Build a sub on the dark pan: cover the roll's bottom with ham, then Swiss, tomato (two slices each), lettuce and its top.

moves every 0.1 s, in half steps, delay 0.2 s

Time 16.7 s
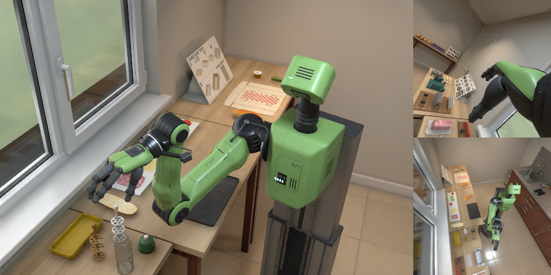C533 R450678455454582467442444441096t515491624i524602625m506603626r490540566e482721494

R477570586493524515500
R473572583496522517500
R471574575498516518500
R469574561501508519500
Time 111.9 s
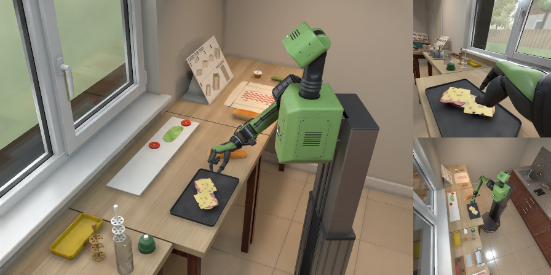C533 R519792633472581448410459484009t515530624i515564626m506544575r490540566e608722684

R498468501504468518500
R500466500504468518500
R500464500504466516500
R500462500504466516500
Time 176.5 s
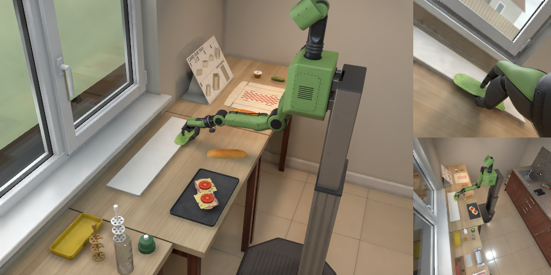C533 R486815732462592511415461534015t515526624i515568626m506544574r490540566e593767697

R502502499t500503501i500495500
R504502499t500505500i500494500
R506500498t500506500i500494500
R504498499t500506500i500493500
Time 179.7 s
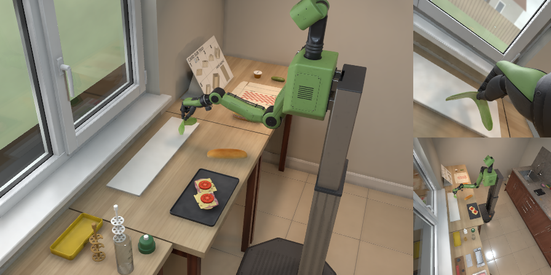C533 R482788734467594509413466535000t514538626i517551625m506544568r490541561e587765699

hold
hold
hold
hold
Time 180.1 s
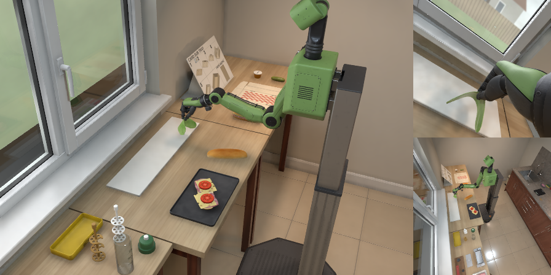C533 R482788734467594509413466535000t514538626i517551625m506544568r490541561e587765699

hold
hold
hold
hold
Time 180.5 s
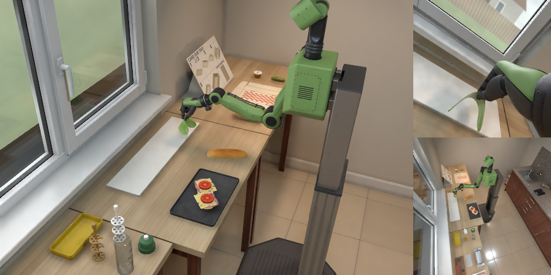C533 R482788734467594509413466535000t514538626i517551625m506544568r490541561e587765699

hold
hold
hold
hold
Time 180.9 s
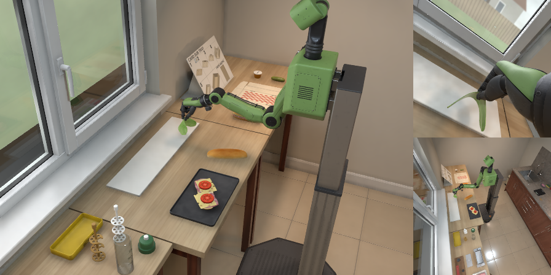C533 R482788734467594509413466535000t514538626i517551625m506544568r490541561e587765699

hold
hold
hold
hold
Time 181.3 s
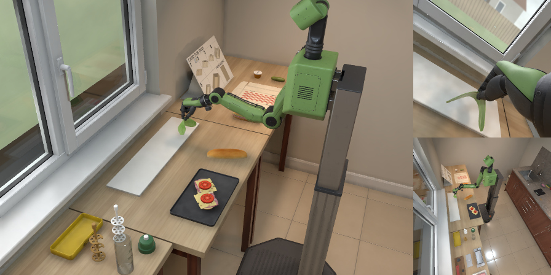C533 R482788734467594509413466535000t514538626i517551625m506544568r490541561e587765699

hold
hold
hold
hold
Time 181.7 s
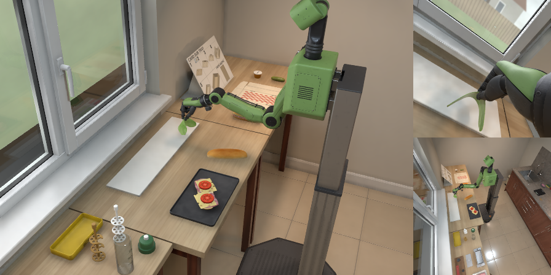C533 R482788734467594509413466535000t514538626i517551625m506544568r490541561e587765699

hold
hold
hold
hold
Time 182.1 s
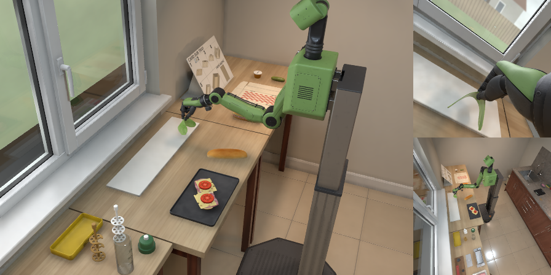C533 R482788734467594509413466535000t514538626i517551625m506544568r490541561e587765699

hold
hold
hold
hold
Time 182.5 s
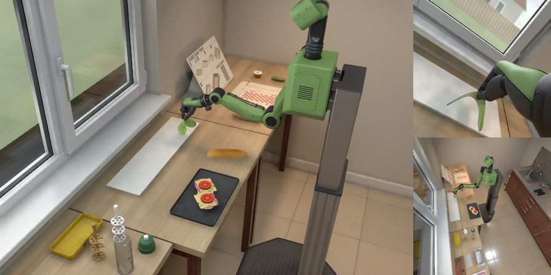C533 R482788734467594509413466535000t514538626i517551625m506544568r490541561e587765699

hold
hold
hold
hold
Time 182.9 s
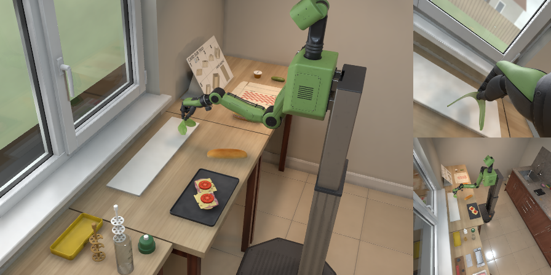C533 R482788734467594509413466535000t514538626i517551625m506544568r490541561e587765699

hold
hold
hold
B495500499
B484500498
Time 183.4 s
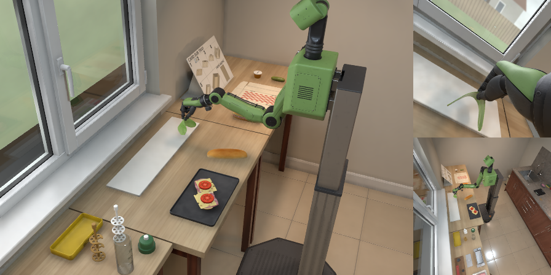C533 R482788734467594509413466535000t514538626i517551625m506544568r490541561e587765699

B470500497
B457500495
B446500494
B439500493
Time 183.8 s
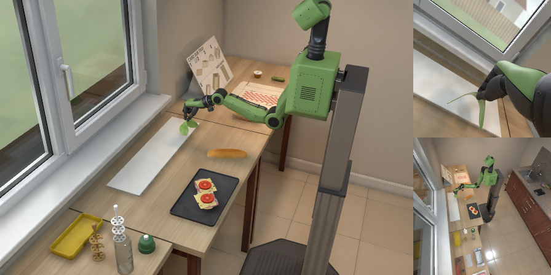C533 R485789733467594509413466536000t514538626i517551625m506544568r490541561e593765697

B436500493
B437501493
B442501493
B452500495
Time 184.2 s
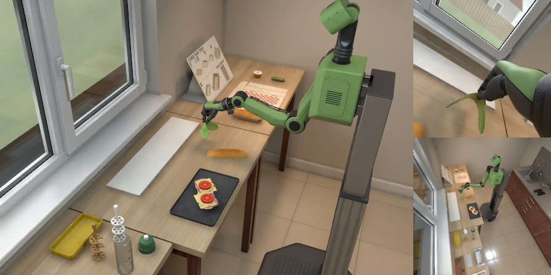C533 R512788726467594510414466537000t514538626i517551625m506544568r490541561e616765689

B463500498
B477500498
B491500500
B499500507
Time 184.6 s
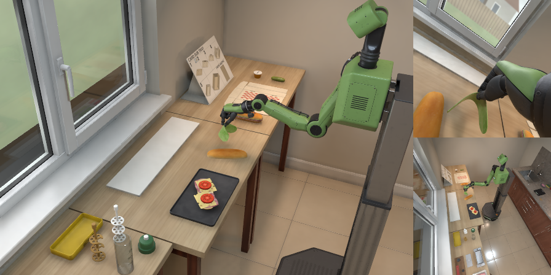C533 R531787720467594510414465538000t514538626i517551625m506544568r490541561e637765681

B501500518
B501500531
R500498496 B500500542
B500500552
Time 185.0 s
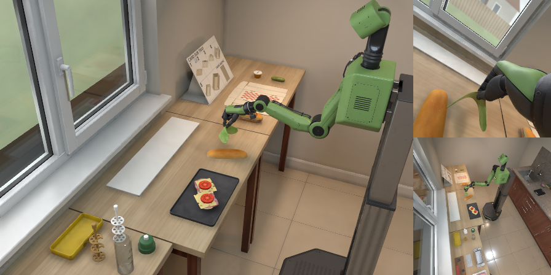C533 R532788717467594510414466537000t514538626i517551625m506544568r490541561e638765680

B500500561
R497500499 B500500568
B500500574
B500500579
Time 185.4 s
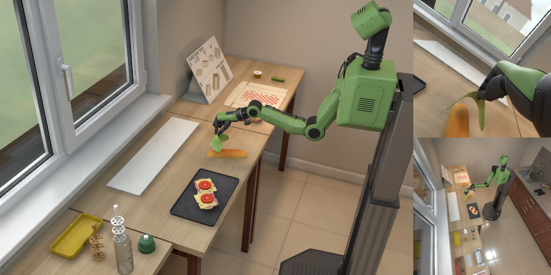C533 R523788700466594506410466526000t514538626i517551625m506544568r490541561e630765675

B500500582
B500500583
R499500498500500500500 B500500583
B500500581
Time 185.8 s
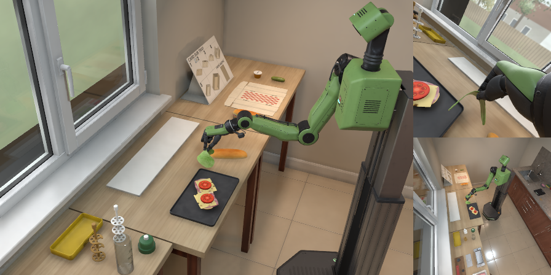C533 R509788666466594498406466506000t514538626i517551625m506544568r490541561e619765665

B500500577
B500500571
R503498501 B500500564
B500500555
